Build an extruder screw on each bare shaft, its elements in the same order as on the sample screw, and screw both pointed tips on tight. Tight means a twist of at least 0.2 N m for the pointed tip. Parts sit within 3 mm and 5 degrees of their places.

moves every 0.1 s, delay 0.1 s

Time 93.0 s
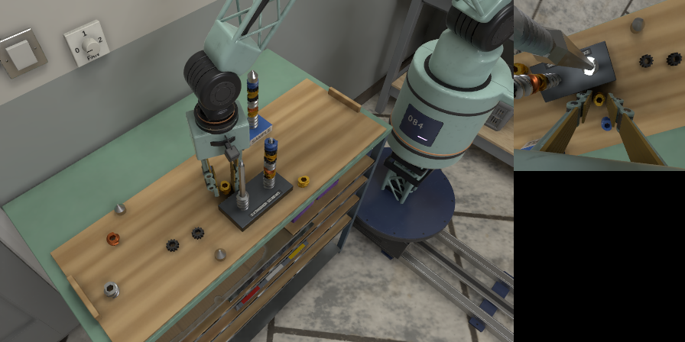C554 R482708389501600500405501469032e553539430

hold
hold
R500498500500500500492
R500488500
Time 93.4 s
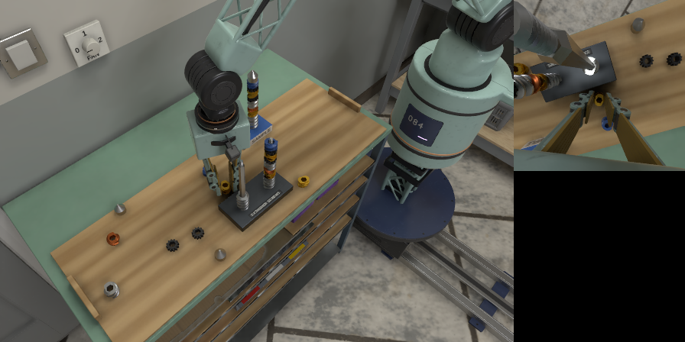C554 R482708389500600500405500469028e553539430

R501474499500502500500
R504457499500513500500
R507447497500524500500
R510442497501528500500
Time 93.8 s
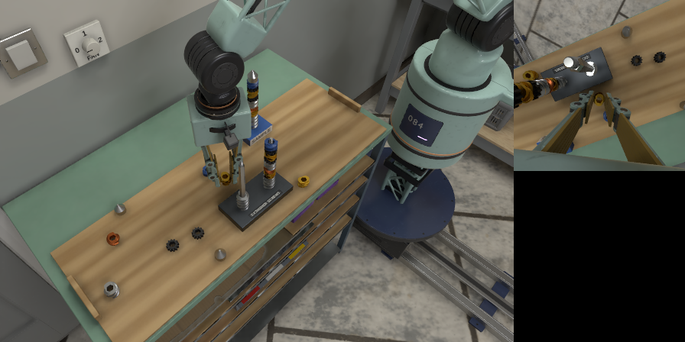C554 R483695389499600499402499481028e558533432

R510441497501527499500
R510442497501526498500
R512443496500526498500
R515451495500528498500
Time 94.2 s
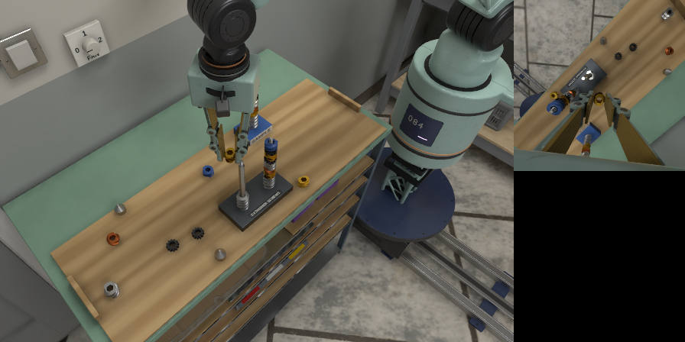C554 R487670388499600500402499521028e571521438

R517459491500531499500
R513475479501531499500
R510488469501528499500
R503499469501520499500
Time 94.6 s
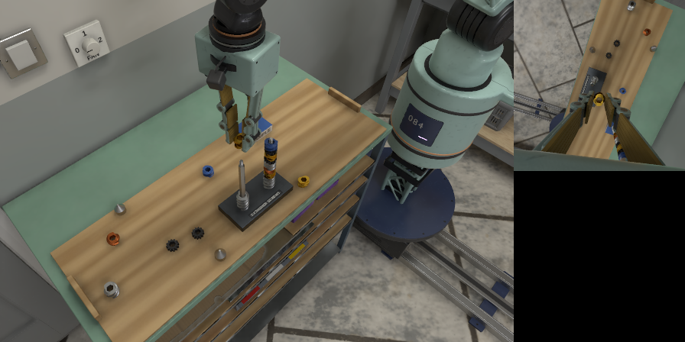C554 R493655382499600500421499561028e581515440

R499502479500511499500
R498503489498505499500
hold
hold
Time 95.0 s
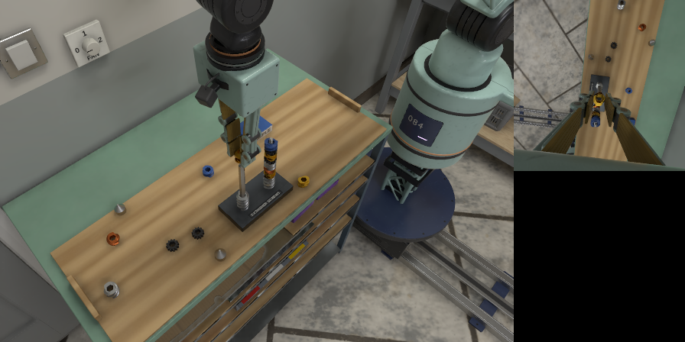C554 R494656374500600501431500572028e579518434

R500506501
R500513501
R500518500
R500519500
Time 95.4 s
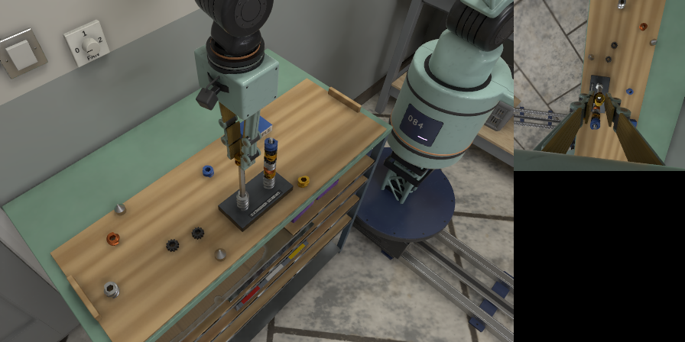C554 R494659374500600500431500572028e578518434

R500527500500499501500
R500536500
R500544500
R500545500500499500500
